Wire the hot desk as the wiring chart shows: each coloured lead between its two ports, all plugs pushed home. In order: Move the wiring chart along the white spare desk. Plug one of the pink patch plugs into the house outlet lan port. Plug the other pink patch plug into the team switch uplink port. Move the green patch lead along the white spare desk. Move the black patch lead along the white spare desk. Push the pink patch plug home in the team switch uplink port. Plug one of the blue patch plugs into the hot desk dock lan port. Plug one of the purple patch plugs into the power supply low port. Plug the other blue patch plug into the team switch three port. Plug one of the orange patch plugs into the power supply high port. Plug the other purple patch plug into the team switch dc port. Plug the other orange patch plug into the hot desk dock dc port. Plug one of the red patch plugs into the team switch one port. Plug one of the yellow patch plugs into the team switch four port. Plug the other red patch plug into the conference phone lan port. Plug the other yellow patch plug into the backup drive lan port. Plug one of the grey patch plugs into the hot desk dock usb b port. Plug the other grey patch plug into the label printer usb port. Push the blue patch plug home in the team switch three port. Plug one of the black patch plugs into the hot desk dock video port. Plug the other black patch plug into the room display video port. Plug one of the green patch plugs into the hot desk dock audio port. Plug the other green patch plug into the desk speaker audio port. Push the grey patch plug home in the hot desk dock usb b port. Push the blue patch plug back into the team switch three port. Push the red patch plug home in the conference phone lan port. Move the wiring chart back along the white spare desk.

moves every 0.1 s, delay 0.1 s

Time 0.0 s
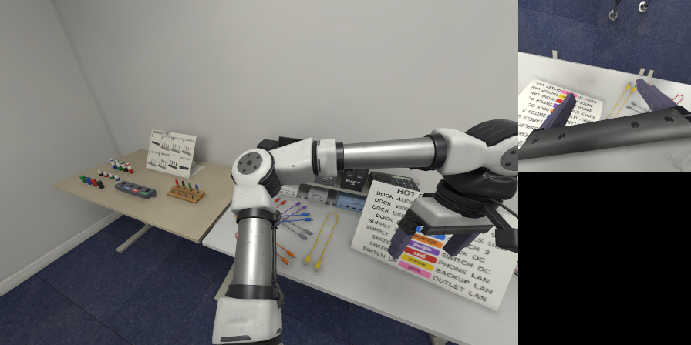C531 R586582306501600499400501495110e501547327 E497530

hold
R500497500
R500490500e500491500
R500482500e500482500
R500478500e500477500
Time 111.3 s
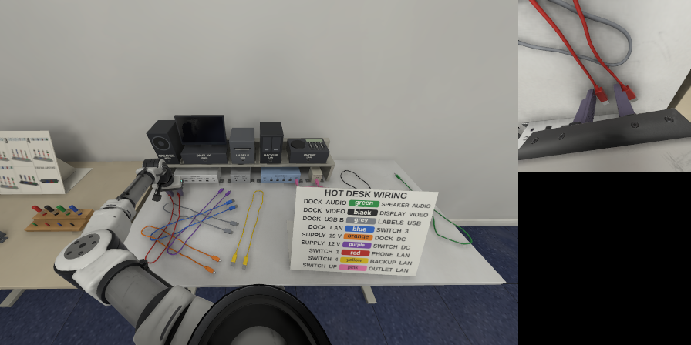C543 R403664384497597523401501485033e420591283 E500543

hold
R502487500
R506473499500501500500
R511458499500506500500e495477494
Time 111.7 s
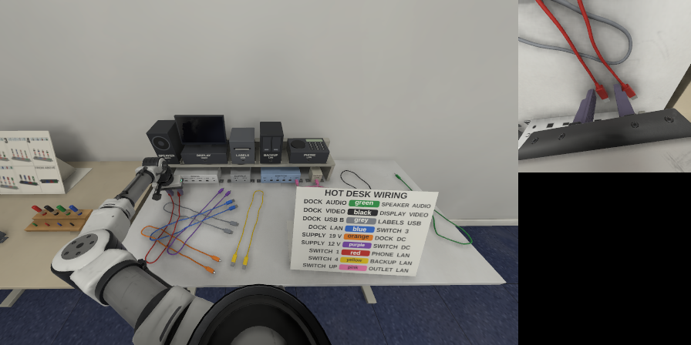C543 R403661384497597523401500485033e420590282 E500543

R518453497500512500493e495474493
R531460496500518500500e495478491
R542473494500523500500
R549489492499526500500
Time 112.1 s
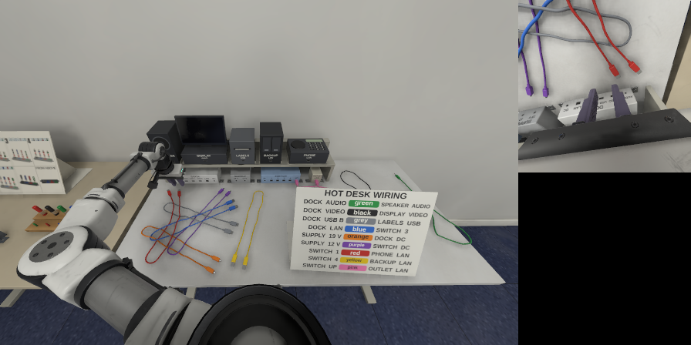C543 R416642382502597523400500509026e417579278 E500543

R552495492499526500500
R554500492500525499500e499500499
R553500492500525499500
R553501492500525499500
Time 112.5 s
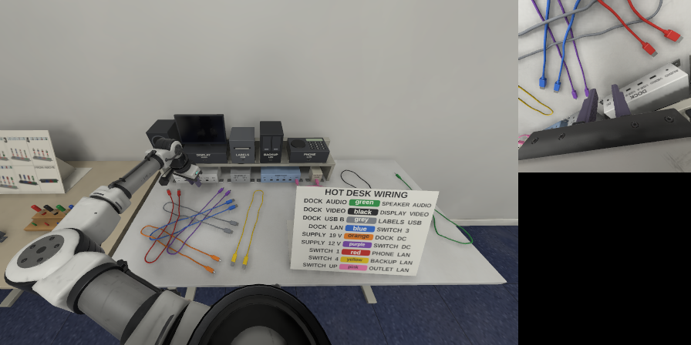C543 R435641379510597521409500541026e417579277 E500543

R554502491499525500500e503502508
R553504492499526500500e505502512
R551507492500526500500e506507514
R542517493500523499500e506511513
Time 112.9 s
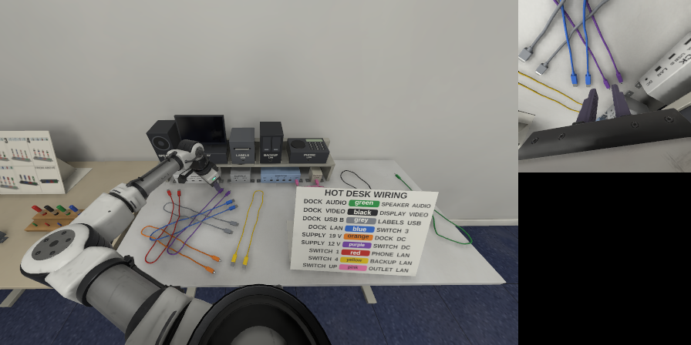C543 R460643375517597515434500575026e419582281 E500543

R532525495500519499500
R520524497500513499500
R512519498500508500500
R505511499500504500500
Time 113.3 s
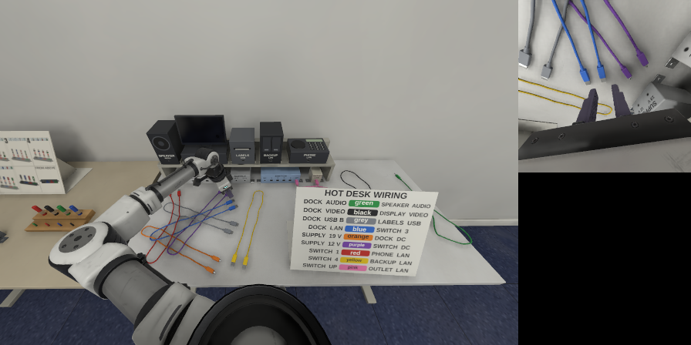C543 R469652374521597511450501587026e420586284 E500543

hold
hold
hold
R495507498
R491516496500501500500
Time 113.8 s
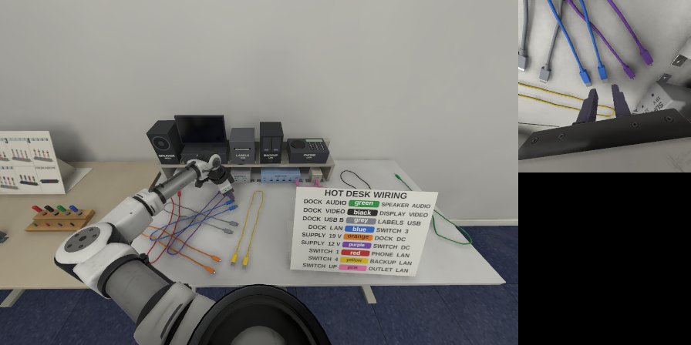C543 R470653374521597510452501588026e421588285 E500543

R490522495
R493523497e500507498
R496519499e501506500
R499513499
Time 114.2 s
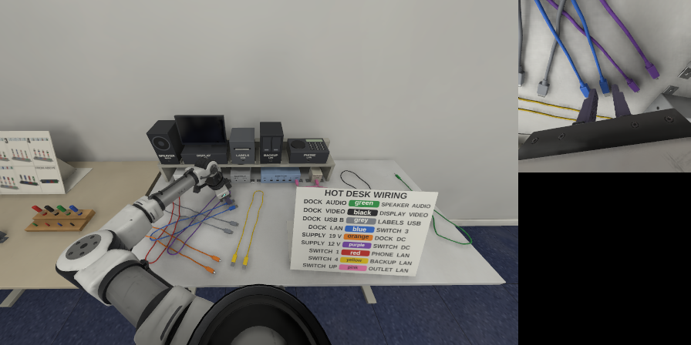C543 R467661372522597510453501588026e420591283 E500543

R500507500
hold
R500502500500500500474
hold
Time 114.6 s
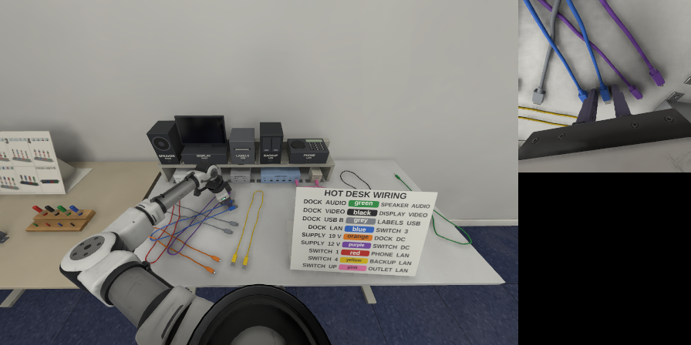C543 R466665372522597510453501588026e420593283 E500543

hold
hold
hold
hold
hold
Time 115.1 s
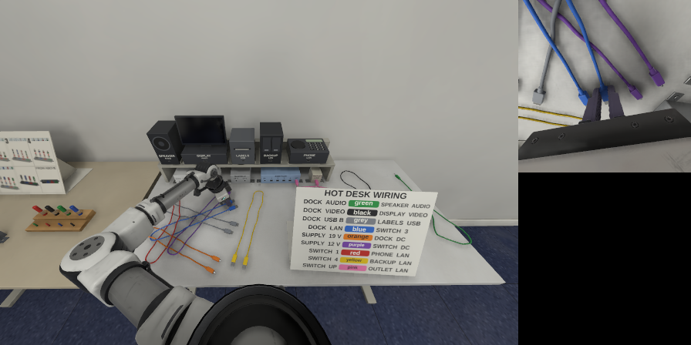C543 R466665372522597510453501588013e420593283 E500543

hold
hold
R499491501500498500500
R497479503500495500500
